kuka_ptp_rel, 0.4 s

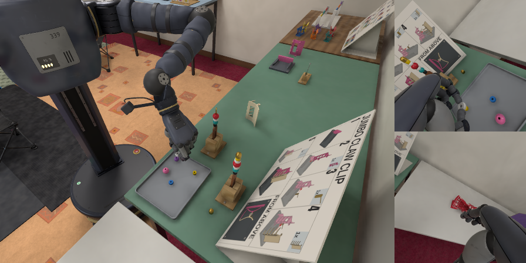R joints 114 67 -76 114 -94 94 -133, 477 -294 384, 0 0 -100, 100 0 0, 96, tips 15 -12 123, 21 106 124, 4 106 125, -13 107 122, -28 104 102. L joints 89 45 -102 111 47 -66 77, 559 153 93, 1 0 -100, -100 3 -1, 3, tips 18 -33 107, 19 -58 108, 6 -44 66, -10 -40 59, -21 -40 54. Torso joints 635. Base. Camera 903 -51 584, -56 44 -70, 63 77 -1

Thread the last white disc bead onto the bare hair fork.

R: PTP_REL {A1 -0.22, A2 -0.23, A3 0.61, A4 -0.37, A5 0.04, A6 0.42, A7 -0.18}
L: PTP_REL {A1 9.00, A2 8.05, A3 3.27, A4 3.01, A5 10.87, A6 -4.60, A7 -7.27}
L: GRIP(0.3)
L: SET_middle({middle_x 0.0, middle_y -0.1, middle_z -2.3})
L: SET_ring({ring_x 0.0, ring_y -0.5, ring_z -1.0})
L: SET_little({little_x -0.2, little_y -0.6, little_z -1.0})
SET_torso({t1 -2.5})
